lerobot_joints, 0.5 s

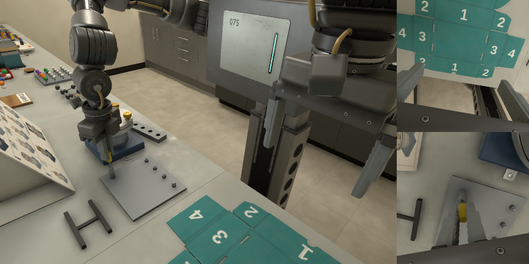R joints 108 13 -124 99 -58 13 53, 525 -132 95, 0 0 -100, -85 -53 0, 12. L joints -26 139 40 121 -67 37 157, 424 346 323, 0 0 -100, 0 -100 0, 110. Torso joints 753. Base. Camera 697 438 517, -56 -63 -53, -76 65 3
{"right_j1.pos": 108.5, "right_j2.pos": 13.3, "right_j3.pos": -123.9, "right_j4.pos": 99.5, "right_j5.pos": -58.1, "right_j6.pos": 13.1, "right_j7.pos": 52.8, "right_grip.pos": 11, "left_j1.pos": -26.2, "left_j2.pos": 139.2, "left_j3.pos": 40.3, "left_j4.pos": 120.7, "left_j5.pos": -67.1, "left_j6.pos": 37.3, "left_j7.pos": 156.9, "left_grip.pos": 100, "t1.pos": 752.9, "forward.pos": 0.0, "left.pos": 0.0, "turn_left.pos": 0.0}

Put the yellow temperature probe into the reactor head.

{"right_j1.pos": 116.6, "right_j2.pos": 14.6, "right_j3.pos": -122.2, "right_j4.pos": 101.5, "right_j5.pos": -60.3, "right_j6.pos": 20.5, "right_j7.pos": 52.0, "right_grip.pos": 9, "left_j1.pos": -26.1, "left_j2.pos": 139.3, "left_j3.pos": 40.3, "left_j4.pos": 120.6, "left_j5.pos": -67.1, "left_j6.pos": 37.4, "left_j7.pos": 156.9, "left_grip.pos": 100, "t1.pos": 752.3, "forward.pos": 0.0, "left.pos": 0.0, "turn_left.pos": 0.0}
